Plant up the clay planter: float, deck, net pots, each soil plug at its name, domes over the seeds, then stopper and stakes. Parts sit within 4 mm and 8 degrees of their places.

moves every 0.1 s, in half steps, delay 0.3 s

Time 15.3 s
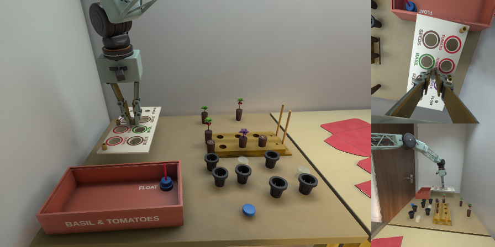C529 R447586422499599514400499499019e529465332

R512496442497536497500
R510496443497536497500
R509494442499536499500
R505494443499538499500
R505496441497538497500
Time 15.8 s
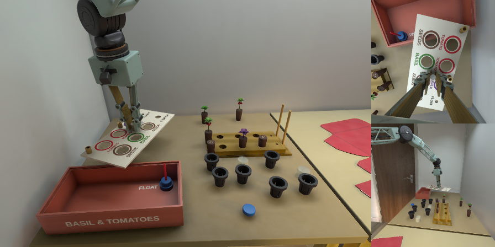C529 R451585407504599514406499534019e528451324

R502496441497536497500
R503494442497536500500
R500496442497536500500
R500496442497536500500
R498496442499538499500
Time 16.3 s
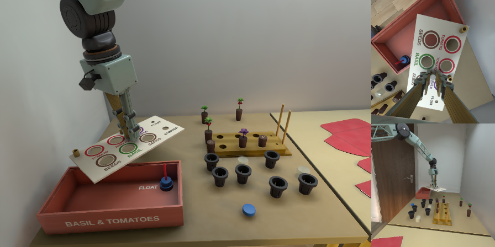C529 R452584391509599511424499566019e526443317

R498496442499538499500
R496496441499536499500
R496496441497536500500
R493494444497536500500
R495496448497532500500
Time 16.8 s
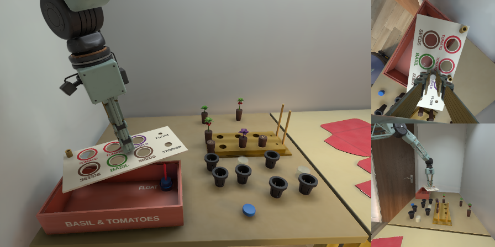C529 R452583375512599508453499588019e524438310

R495498456499528499500
R497502466499522499500
R497508477497512500500
R498512484
R500510492
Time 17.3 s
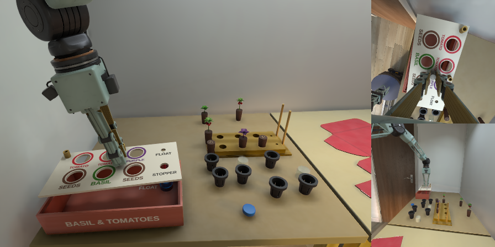C529 R451583361513599503483499599019e522434303

R500506497
hold
hold
hold
R499504501499500501500
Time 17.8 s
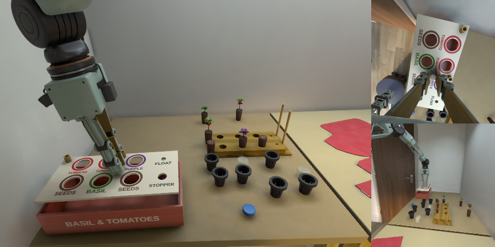C529 R451585357514599502489500599019e521435302

R499512501496500501500
R499520501493500502500
R499522499494500503500
R499522499497500503500
R500520497
R500516500
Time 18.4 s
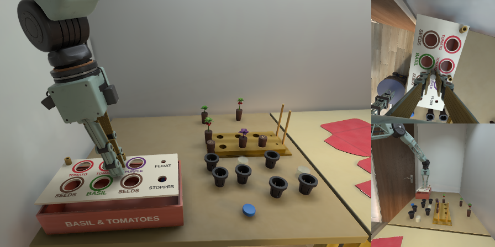C529 R450588357513599499489503599019e520437304

R501510501
R503504503
R506502506
R504502504501500499500
R501506501504500499500
